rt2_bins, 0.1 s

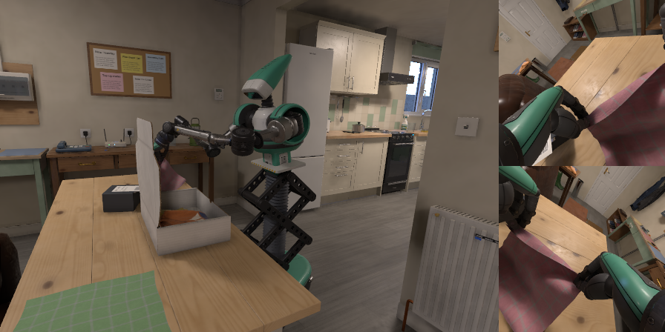R 570 -199 926, 2 5 -100, 98 -19 1, 0, tips 15 47 123, 22 52 126, 2 48 125, -13 47 122, -28 49 109. L 657 -24 913, -1 -6 -100, -92 39 -1, 0, tips 17 -39 123, 20 -52 125, 8 -49 125, -13 -47 121, -28 -49 109. Base. Camera 841 1266 1205, -47 -86 -21, -88 47 3

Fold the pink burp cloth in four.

0 128 128 129 128 128 128 255 128 128 128 128 128 128 128 128 128 128 128 128 128 128 128 128 128 129 128 128 128 255 128 128 128 128 128 128 128 128 128 128 128 128 128 128 128 128 128 128
